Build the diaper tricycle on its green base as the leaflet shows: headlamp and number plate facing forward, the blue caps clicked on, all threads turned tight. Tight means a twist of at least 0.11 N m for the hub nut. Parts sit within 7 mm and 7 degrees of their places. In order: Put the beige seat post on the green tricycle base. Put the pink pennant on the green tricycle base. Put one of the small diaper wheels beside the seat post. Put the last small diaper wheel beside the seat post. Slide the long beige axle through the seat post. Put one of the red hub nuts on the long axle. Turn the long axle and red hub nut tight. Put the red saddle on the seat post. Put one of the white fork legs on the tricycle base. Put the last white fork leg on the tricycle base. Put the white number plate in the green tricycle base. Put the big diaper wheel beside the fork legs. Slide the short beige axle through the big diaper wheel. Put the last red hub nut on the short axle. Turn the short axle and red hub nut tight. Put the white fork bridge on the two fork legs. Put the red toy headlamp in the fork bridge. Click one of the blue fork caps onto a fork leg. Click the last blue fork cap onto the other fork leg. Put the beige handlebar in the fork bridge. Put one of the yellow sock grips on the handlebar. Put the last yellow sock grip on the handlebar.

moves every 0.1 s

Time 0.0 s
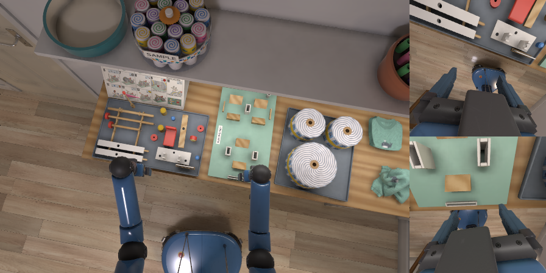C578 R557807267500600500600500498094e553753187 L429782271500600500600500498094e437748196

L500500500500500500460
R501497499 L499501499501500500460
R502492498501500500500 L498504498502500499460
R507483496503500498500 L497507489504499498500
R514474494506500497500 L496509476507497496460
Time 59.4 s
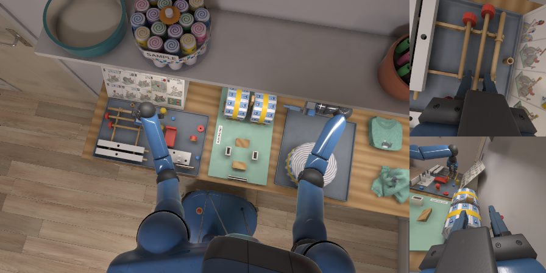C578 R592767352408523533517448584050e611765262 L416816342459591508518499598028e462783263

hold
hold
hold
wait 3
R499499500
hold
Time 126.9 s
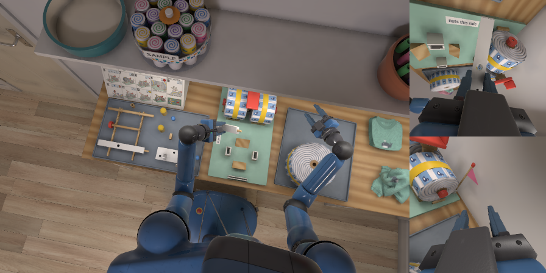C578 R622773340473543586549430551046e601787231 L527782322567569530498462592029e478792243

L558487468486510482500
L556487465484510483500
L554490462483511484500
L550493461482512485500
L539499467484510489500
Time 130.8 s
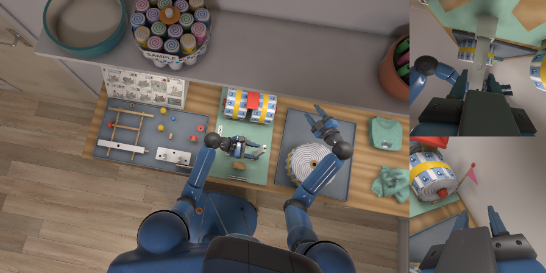C578 R622773340473543586549430551046e601787231 L564792295591539484517500599046e481793234

L484493503
L477492503501500501500
L469492505503499502500
L459494507507496504500
L448497508512493507500
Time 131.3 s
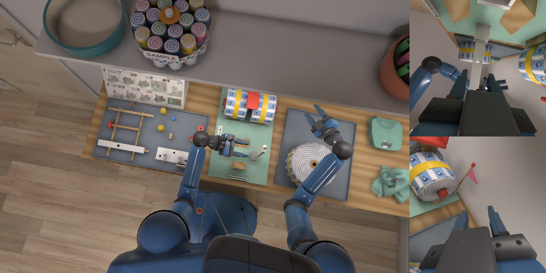C578 R622773341473543586549430551046e601787231 L549788298590543489514496599046e478794233

L441501509516491511500
L438504509517491513500
L437506509517490515500
L436507510517490516500
L435508510515491518500
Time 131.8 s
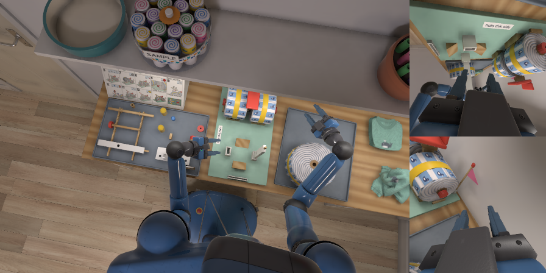C578 R622773340473543586549429551046e601787231 L519790302578560518502470595046e475795222

L435510509513491519500
L434511509511491520500
L434511508510491521500
L434512507507492522500
L433512507504493522500
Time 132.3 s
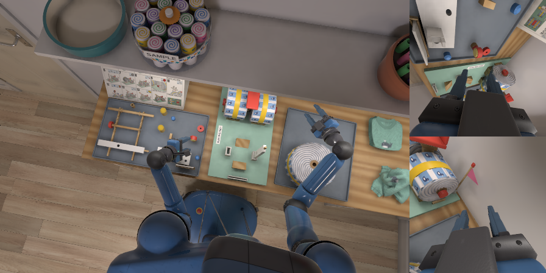C578 R622773340473543586549429551046e601787231 L479796307545578544502450586046e476795218

L433513507501493522500
L433514506499494523500
L432513505497495523500
L433513504494495522500
L433514503491496522500
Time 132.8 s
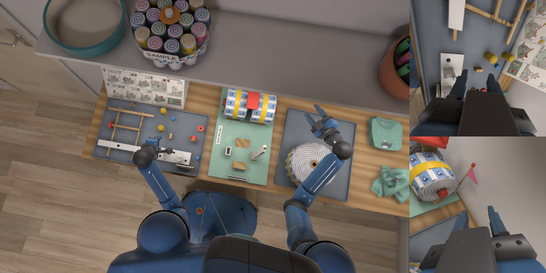C578 R622773340473543586549430551046e601787231 L443803309506590544513456589046e472795225

L433514502489497522500
L434514501487497521500
L434514501486497520500
L438513500485498518500
L446512498486498515500
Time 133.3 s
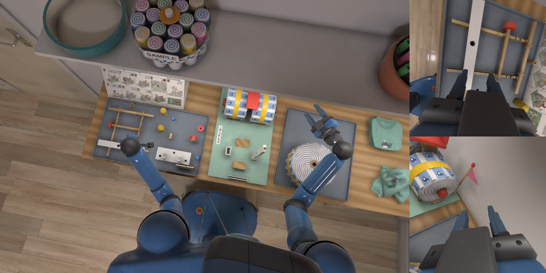C578 R622773340473543586549430551046e601787231 L408811309471594520520485597046e464792238

L459512498490498511500
L472511499493499507500
L485508500
L494503501
L499501500
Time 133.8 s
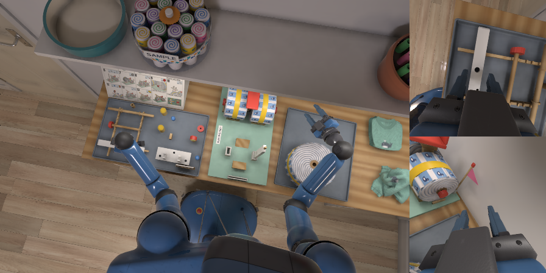C578 R622773340473543586549430551046e601787231 L395816309461592509519498598046e460791242

hold
hold
hold
L497507500499500501500
L494515500498500501500
L493519501
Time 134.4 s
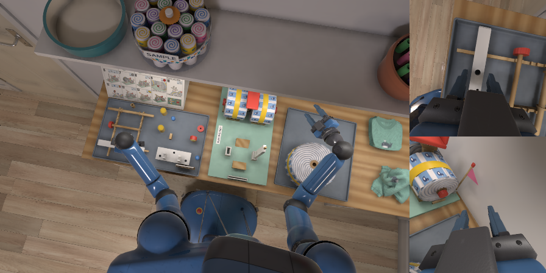C578 R622773340473543586549430551046e601787231 L393820309460591508519500598046e460791242

L492518501
L494513501
L497507500500500500460
L499502500500500500460
L500500500500500500460
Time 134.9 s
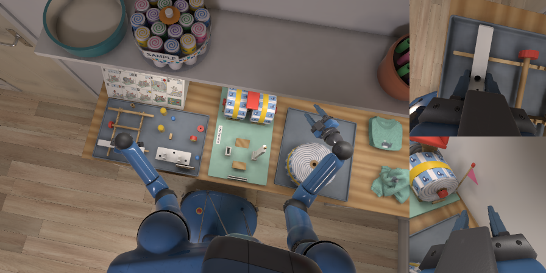C578 R622773340473543586549429551046e601787231 L391825309460591507519500598031e460791242

L500499500500500500462
hold
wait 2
L500496500
L501491500
L501485500
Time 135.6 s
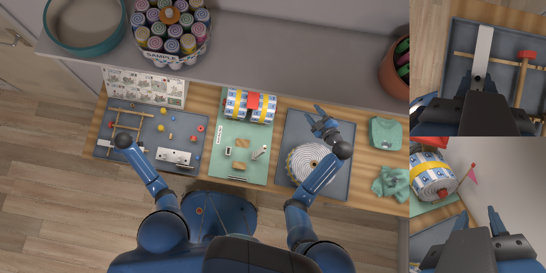C578 R622773340473543586549430551046e601787231 L391824309460591507519500598029e459791242

L504480502501500499500
L514474509504500496500
L527470518508500492500
L540472525511500489500
L550476528514501486500
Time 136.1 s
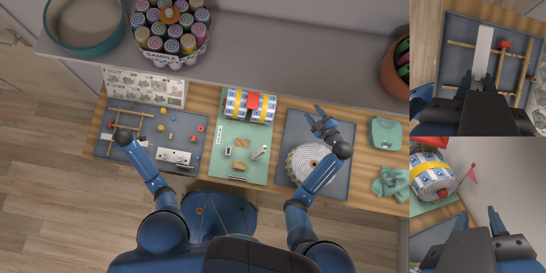C578 R622773340473543586549429551046e601787231 L402810316470594518518487598029e459790245

L557481529514502483500
L560485527514502482500
L561487524513502481500
L562488521512503480500
L564488518510504479500
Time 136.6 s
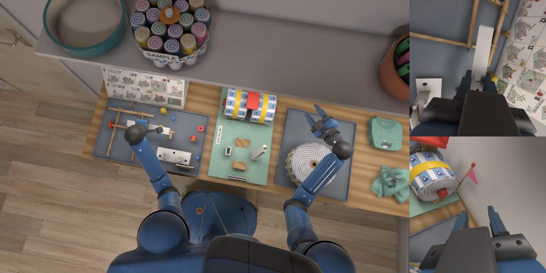C578 R622773340473543586549430551046e601787231 L434802330501591541512459590029e463791245

L565488514508505479500
L565487509506506479500
L566487504503507479500
L566487499500507479500
L566487494498507479500
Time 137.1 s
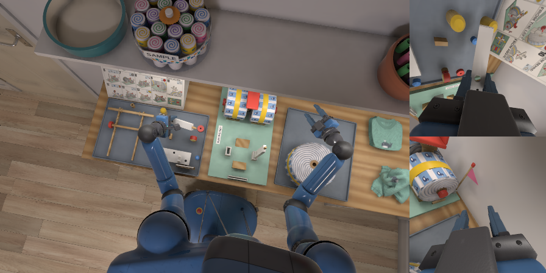C578 R622773340473543586549430551046e601787231 L470795335539579546504448586029e467791244

L565486488495508479500
L563485482491509479500
L561485477488510479500
L560485472485510480500
L558486466482511481500
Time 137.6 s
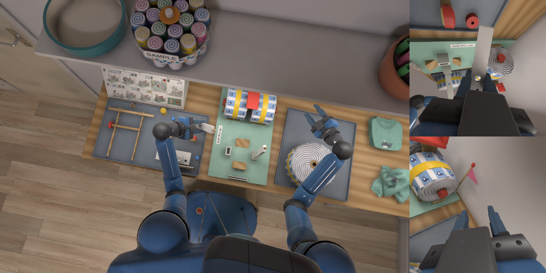C578 R622773340473543586549430551046e601787231 L500787326570566528501461592029e471792244

L555487462480511483500
L552490460479511484500
L548493460480510486500
L538498467484508489500
L527504476489506493500
